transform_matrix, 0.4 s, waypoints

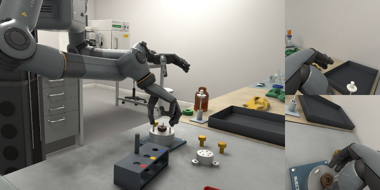R 444 -192 81, 0 0 -100, 100 -2 0, 48, tips 17 14 124, 26 79 125, 6 79 125, -13 40 66. L 541 152 216, 43 -64 -64, -90 -29 -32, 96, tips 17 13 122, 29 -106 123, 6 -107 125, -18 -107 121. Base. Camera 342 -971 337, 4 98 -21, 100 -3 4
right matrix: 0.022 1.000 -0.002 0.444 1.000 -0.022 -0.004 -0.192 -0.004 -0.002 -1.000 0.081; gripper: 0.048; thumb: 0.017 0.014 0.124; index: 0.026 0.079 0.125; middle: 0.006 0.079 0.125; ring: -0.013 0.040 0.066
left matrix: -0.026 -0.901 0.432 0.541 -0.714 -0.286 -0.640 0.152 0.700 -0.325 -0.636 0.216; gripper: 0.096; thumb: 0.017 0.013 0.122; index: 0.029 -0.106 0.123; middle: 0.006 -0.107 0.125; ring: -0.018 -0.107 0.121
base: 0.000 0.000 0.000

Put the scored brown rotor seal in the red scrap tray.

right matrix: 0.018 1.000 -0.001 0.444 1.000 -0.018 -0.004 -0.192 -0.004 -0.001 -1.000 0.061; gripper: 0.022; thumb: 0.019 0.037 0.119; index: 0.025 0.064 0.122; middle: 0.006 0.066 0.122; ring: -0.013 0.040 0.064
left matrix: -0.026 -0.902 0.432 0.541 -0.714 -0.286 -0.639 0.152 0.700 -0.325 -0.636 0.216
